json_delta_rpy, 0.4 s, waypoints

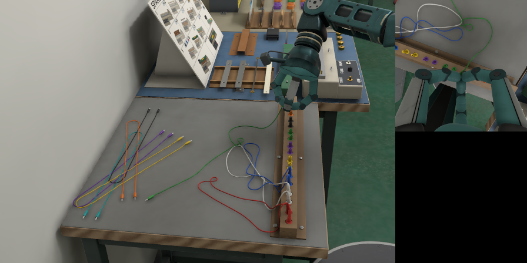R 327 -44 82, 22 14 -96, -17 -97 -18, 2, tips 0 -10 137, 9 5 137, -7 4 136. Base. Camera 349 978 677, 16 -83 -54, -99 -16 -6

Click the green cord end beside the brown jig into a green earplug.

{"arm": {"position": {"x": -25.6, "y": 16.1, "z": 2.7}, "rotation": {"roll": 2.3, "pitch": 23.7, "yaw": -41.3}, "grip": 0.00, "thumb": {"thumb_x": 0.0, "thumb_y": 5.4, "thumb_z": -3.0}, "index": {"index_x": -7.5, "index_y": -4.7, "index_z": -6.0}, "middle": {"middle_x": 5.8, "middle_y": -3.9, "middle_z": -4.7}}, "base": {"forward": 0.2, "left": 0.0, "turn_left": -0.1}}
